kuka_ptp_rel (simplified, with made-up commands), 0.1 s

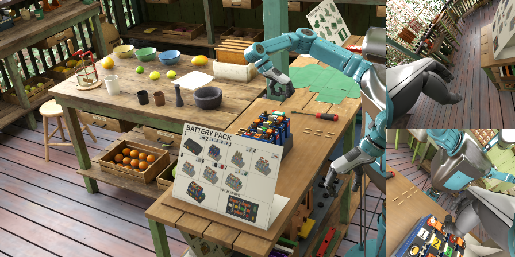R joints 127 50 -108 85 144 -105 -99, 419 -270 1124, 0 0 -100, -76 65 0, 7, tips 17 31 107, 18 63 108, 7 44 74. L joints 6 106 30 105 99 -77 24, 449 431 1195, 0 0 -100, -100 -1 0, 43, tips 15 -18 125, 21 -76 126, 5 -76 126. Torso joints 286. Base. Camera 882 1382 2036, -4 -86 -51, -98 12 -12

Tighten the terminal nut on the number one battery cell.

R: PTP_REL {A1 -1.06, A2 0.48, A3 -0.08, A4 0.84, A5 -0.81, A6 1.04, A7 -0.43}
R: GRIP(6.7)
L: PTP_REL {A1 -0.05, A2 0.07, A3 0.01, A4 0.00, A5 0.02, A6 0.04, A7 0.03}
